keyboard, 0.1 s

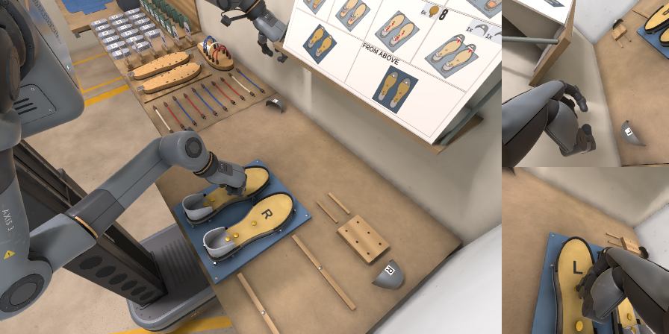R -95 628 402, -13 99 0, 99 13 7, 0, tips 25 41 82, 23 43 122, 6 44 75, -13 40 67. L 54 472 796, 15 98 15, -80 3 60, 12, tips 17 -26 107, 26 -66 109, 6 -44 75, -13 -40 66. Base. Camera 1529, -5 79 60, 100 6 0

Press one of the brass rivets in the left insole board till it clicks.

R> f1 index 0 -1 0
